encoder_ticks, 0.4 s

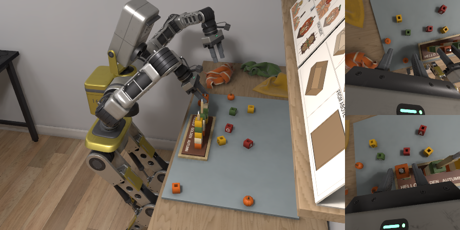R joints 135 -7 -107 111 88 -71 117, 374 83 173, 65 0 -76, 0 -100 0, 47. L joints 128 68 -94 111 108 -93 21, 410 275 276, 34 -16 -93, -42 -91 0, 47. Torso joints 335. Base. Camera 549 -1208 1027, -20 78 -59, 97 22 -4
3585,1973,826,3311,3048,1235,3382,47,3504,2825,981,3316,3273,990,2289,47,335,0,0,2048

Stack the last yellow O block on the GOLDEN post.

3605,2001,860,3298,3084,1210,3333,47,3483,2768,981,3313,3277,1004,2302,47,335,0,0,2048
